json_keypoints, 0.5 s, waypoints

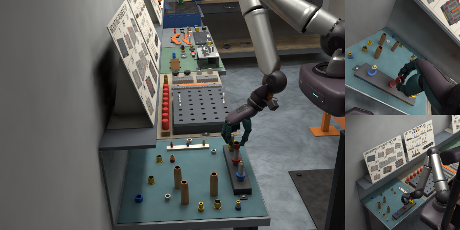R 388 40 113, 3 4 -100, 100 -7 3, 18, tips 15 30 124, 24 63 126, 6 63 125, -10 42 56, -22 42 51. Base. Camera 650 1075 753, -5 -89 -45, -100 8 -6
{"arm": {"points": [384.6, 35.5, 233.0, 368.8, 41.6, 112.7, 407.1, 39.1, 113.7], "thumb": [14.5, 29.7, 124.4], "index": [24.1, 62.7, 126.2], "middle": [5.6, 63.5, 124.9], "ring": [-10.4, 42.2, 56.0], "little": [-22.1, 41.9, 50.6]}, "base": [0.0, 0.0, 0.000]}

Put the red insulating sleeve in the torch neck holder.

{"arm": {"points": [384.9, 35.8, 219.1, 375.8, 41.2, 98.9, 400.1, 39.5, 99.5], "thumb": [16.5, 44.4, 120.6], "index": [22.4, 52.8, 123.3], "middle": [5.5, 57.8, 122.8], "ring": [-10.7, 42.4, 55.9], "little": [-21.6, 41.9, 50.5]}, "base": [-0.1, -0.4, 0.000]}
